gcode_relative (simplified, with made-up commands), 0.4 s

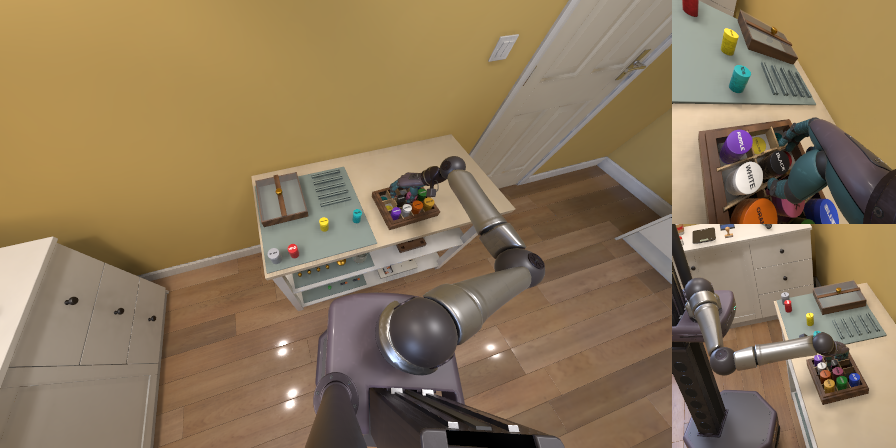R 597 -91 69, -2 2 -100, 44 90 1, 50, tips 15 15 124, 23 80 125, 7 79 125, -10 41 62, -22 40 57. Base. Camera 11 155 812, 51 2 -86, 4 -100 0

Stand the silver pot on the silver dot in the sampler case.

G91 G1 X-28.1 Y50.2 Z30.3 A0.0 B0.0 C0.0 S55.7
M100 (ring) 0.0 -0.5 1.2
M100 (little) -0.1 -0.1 1.1
